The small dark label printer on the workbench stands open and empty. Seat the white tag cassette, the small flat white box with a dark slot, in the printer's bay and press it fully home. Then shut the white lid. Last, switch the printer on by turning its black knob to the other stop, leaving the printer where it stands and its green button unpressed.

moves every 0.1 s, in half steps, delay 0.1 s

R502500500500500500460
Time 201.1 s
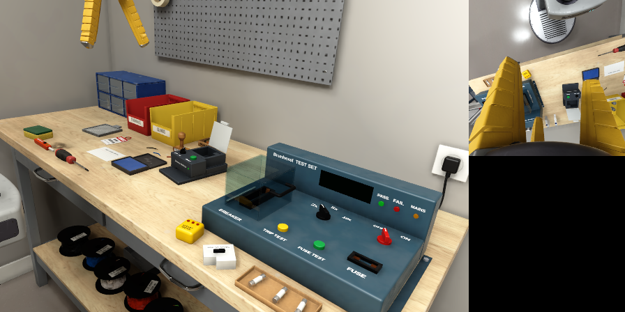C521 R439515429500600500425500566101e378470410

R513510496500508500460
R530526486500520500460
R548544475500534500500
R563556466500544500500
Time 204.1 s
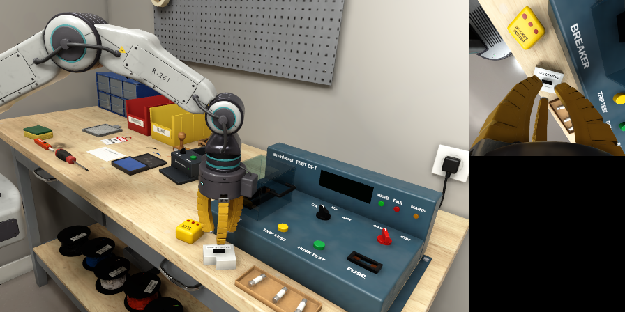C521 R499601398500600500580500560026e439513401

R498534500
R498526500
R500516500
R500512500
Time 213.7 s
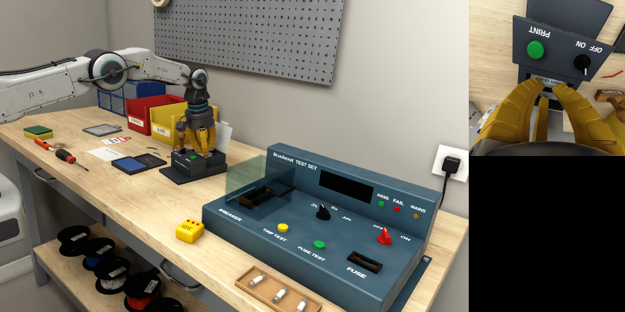C521 R482601514514598513407509535018e425533461

R503512504
R502516502
R500518500
R500516500
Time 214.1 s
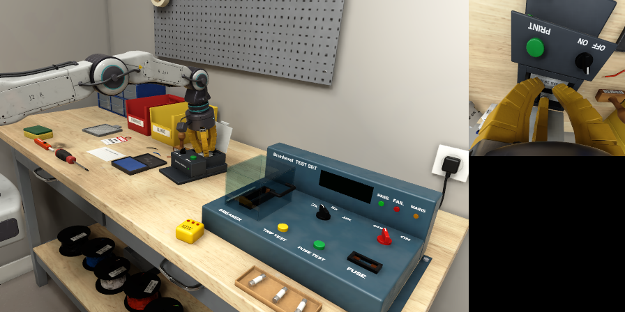C521 R483601514514598513407509535018e425535461

R500504500
R500488500
R495468497
R492452491
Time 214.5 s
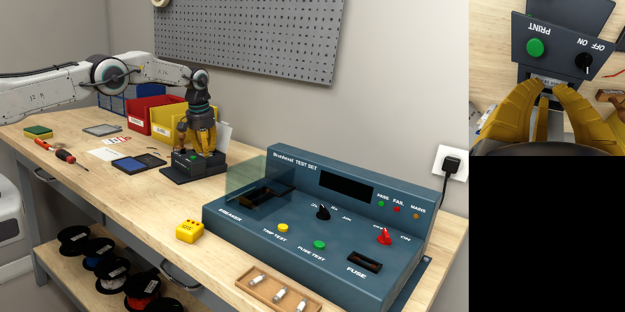C521 R483600514514598513407509534018e425535461

R490454488
R490466488
R493480493
hold
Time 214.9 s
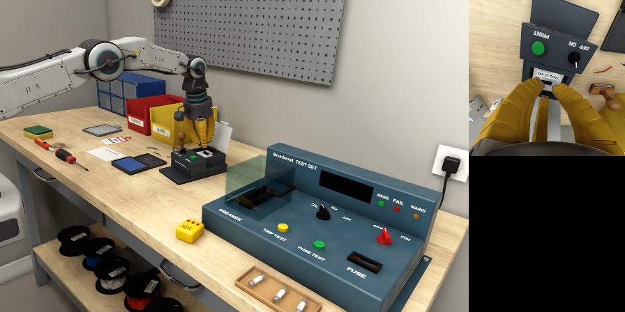C521 R481592512514598513407509534018e423525459

hold
hold
R496490503502500500540
R493480507504500497540
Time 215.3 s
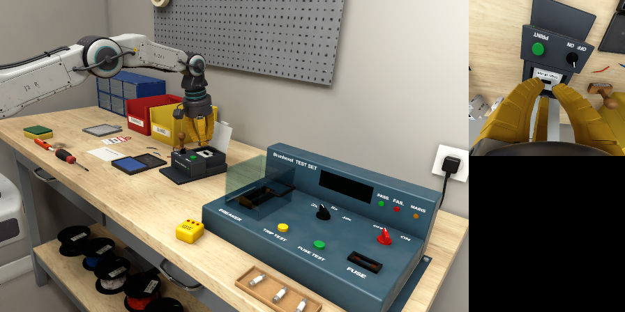C521 R480590513514598513407509535018e423523459

R490470514505500495540
R488468514505500495540
R489468516507500495540
R493470518507500495540
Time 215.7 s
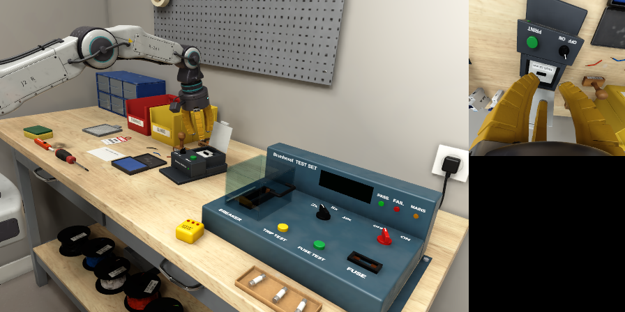C521 R478584515517597517407511535045e420519459

R498472523509500494539
R505478526509500492500
R515486526509500492500
R523496526509500492500
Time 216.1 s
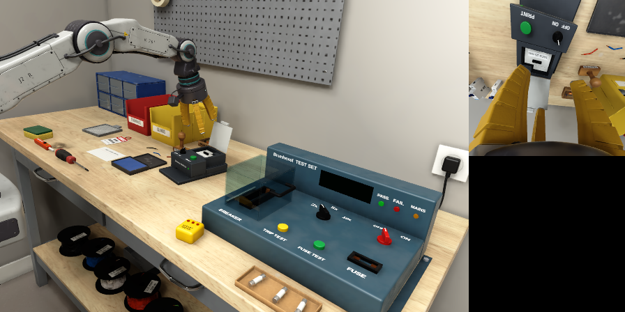C521 R478579521523595523408513536079e418516459

R527506524509500492500
R526510522507500493500
R521518515505500495500
R514526510
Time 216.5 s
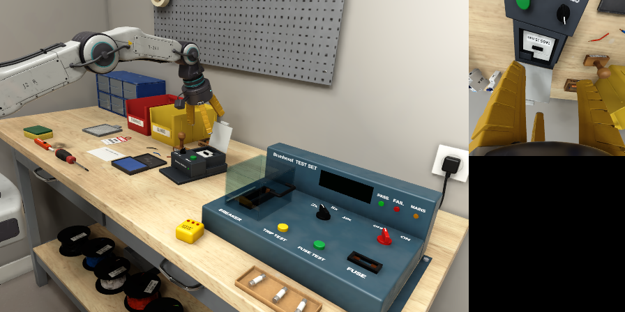C521 R484581526527592527408516537089e420522461

R507526505
R502522498
R492516491497500505500
R485512484493500507500
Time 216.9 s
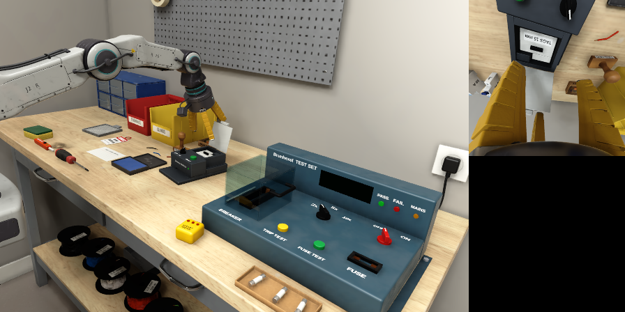C521 R484586526527593527408516537089e421526462

R476502480490500510500
R469492473488500512500
R461492466485500517500
R456494461481500520500
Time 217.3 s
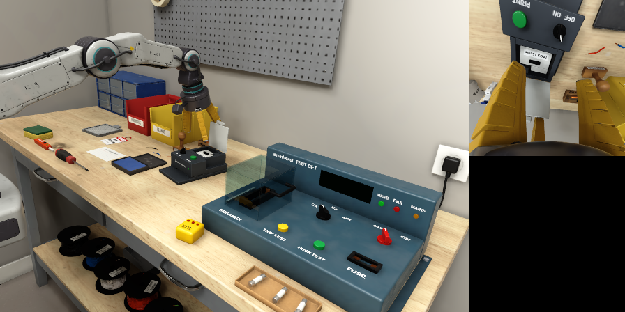C521 R478586521518597518407511535089e420524462

R454502460479500520500
R454508462479500520500
R461514464481500518500
R466518470484500515500
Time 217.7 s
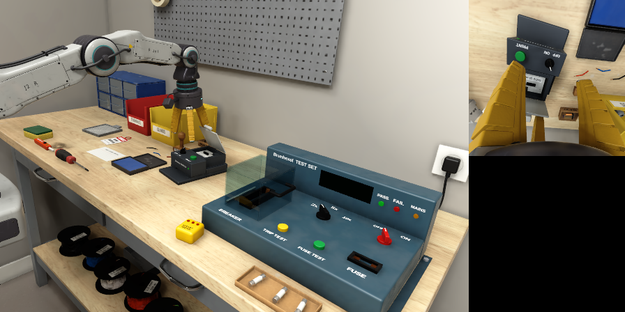C521 R470587514506600506406503534089e420524462

R471524475488500512500
R476528478491500508500
R483528483
R487526486
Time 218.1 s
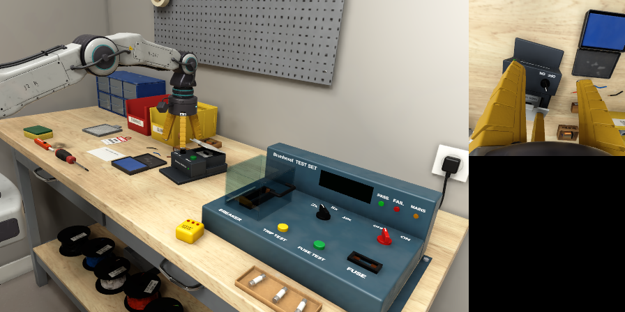C521 R463593509498600498406499534089e419523462

R490522490500500500500
R493520493
R495516497
R497514496
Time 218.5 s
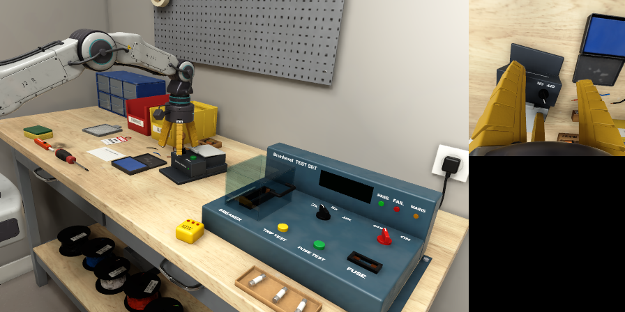C521 R462598507498600498406499535089e419520462

R499516496
R500522498
R499528496
R497530496
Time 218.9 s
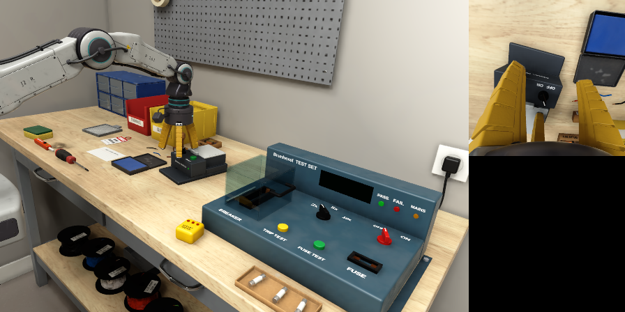C521 R462599508500600500406500535088e418520462

R497530494
R497528494
R495510495
R495488493
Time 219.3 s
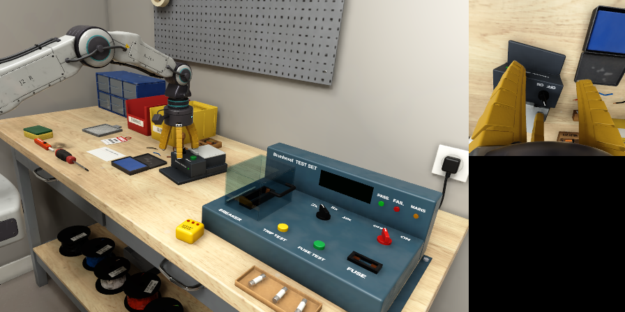C521 R462599508501600501406500535088e418519461

R497466494
R499452496
R500466498
R500488498
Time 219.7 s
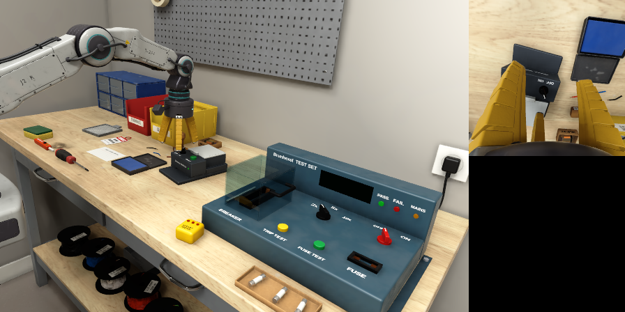C521 R462592507498600498406499534089e418518461

hold
hold
R502496500500482500460
R502496502502462500460
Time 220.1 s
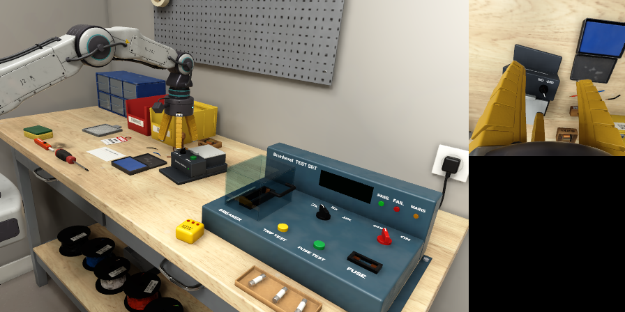C521 R462592507498600498404499530089e418518461

R505498503502448500460
R505498503502438500460
R507500503502432500460
R507502503502430500460
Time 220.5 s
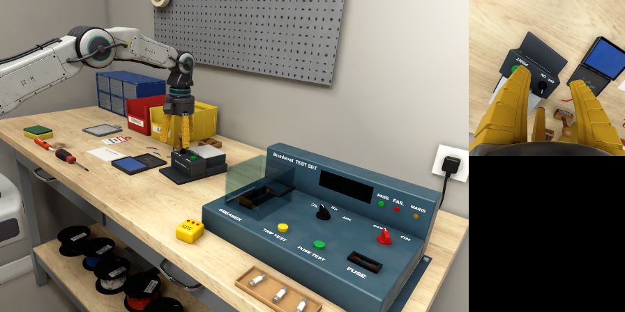C521 R463591508499600499401499486065e418519462

R507504503502432500460
R507504503502438500462
R505502503502450498500
R502504502502462498500
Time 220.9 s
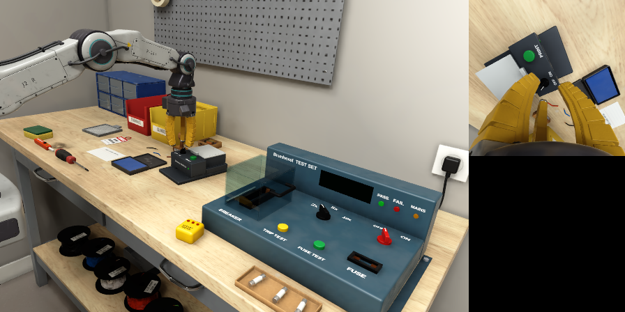C521 R464592509500600500417499444030e419521462

R502508500502478500500
R502512498
R502516498500500500500
R500516500
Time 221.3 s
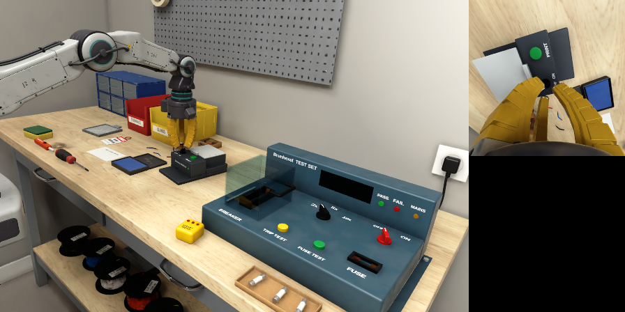C521 R464595509500600500423500436019e419521462

R500514500
R500512498
R500508498
hold
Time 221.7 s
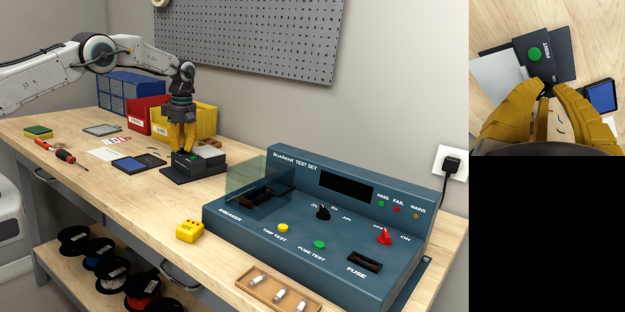C521 R464597509500600500423500436019e419522462

hold
hold
R500498498500500500488
hold
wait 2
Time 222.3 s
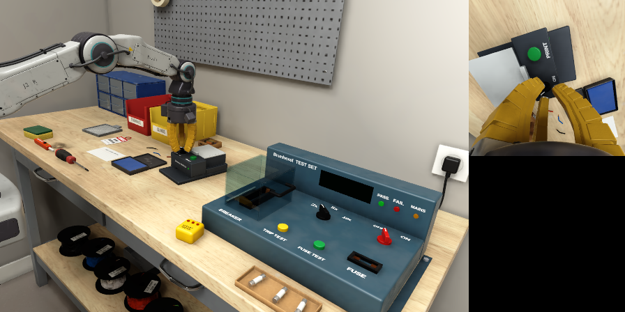C521 R464597509500600500423500436012e419522462

hold
hold
R502500498500510500500
R502500500500528500497
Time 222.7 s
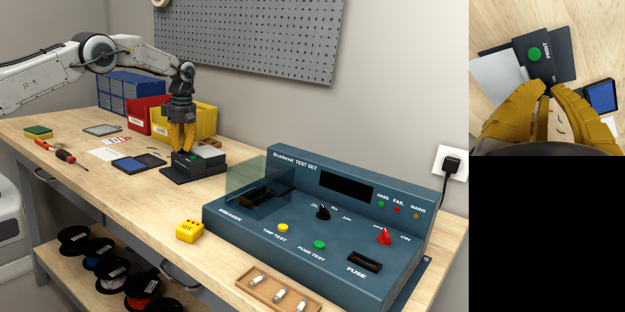C521 R464597509500600500421500438011e419522462

R502500500500548500500
R502500500500564500500
R502500500500574500500
R502500500500578500500
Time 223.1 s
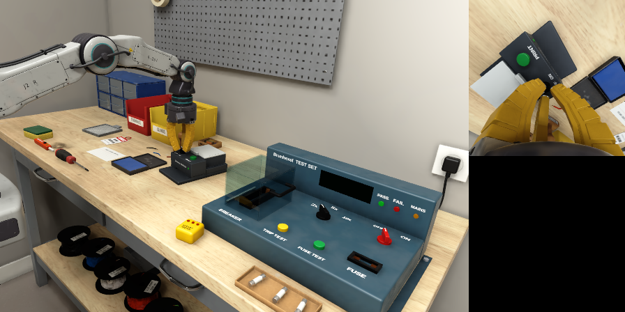C521 R464597510500600500403500478011e419523463

R502500500500574500500
R502500500500564500500
R502500500500552500500
R502500498500540500500
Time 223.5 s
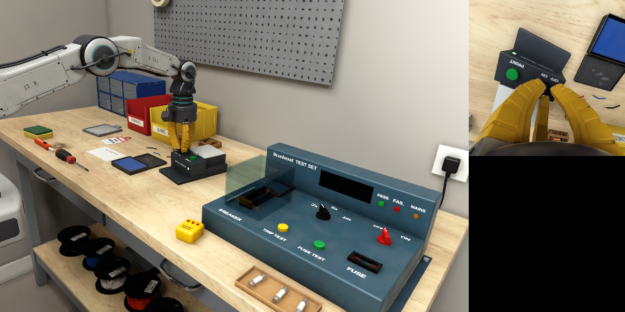C521 R465597510500600500403500526011e420524463

R502500498500524500500
R502500498500510500500
hold
hold
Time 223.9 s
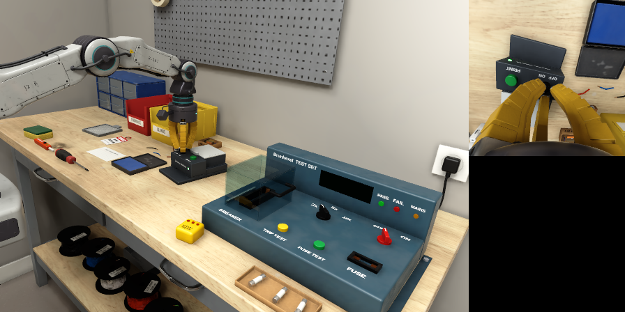C521 R465597510500600500407500536011e420524463

R500500498500500500508
hold
hold
hold
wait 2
